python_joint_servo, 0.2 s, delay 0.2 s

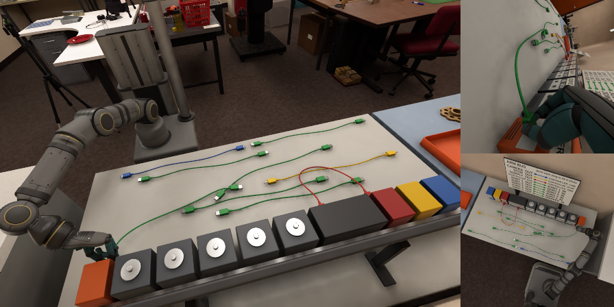R joints 24 55 7 43 41 79 -131, 636 -79 55, 47 5 -88, -7 100 2, 2, tips 18 31 103, 14 53 106, 6 38 53. Torso joints 389. Base. Camera 887 234 611, -68 9 -72, 23 97 -9
arm.servo_j([0.410, 0.962, 0.116, 0.750, 0.718, 1.374, -2.280])
arm.gripper.move(0.002)
arm.move_thumb(0.018, 0.031, 0.103)
arm.move_index(0.014, 0.053, 0.106)
arm.move_middle(0.006, 0.038, 0.053)
torso.move(0.389)
base.move(0.000, 0.000, 0.000)

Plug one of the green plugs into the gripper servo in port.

arm.servo_j([0.412, 0.917, 0.114, 0.813, 0.720, 1.341, -2.284])
arm.gripper.move(0.000)
arm.move_thumb(0.017, 0.031, 0.103)
arm.move_index(0.014, 0.052, 0.106)
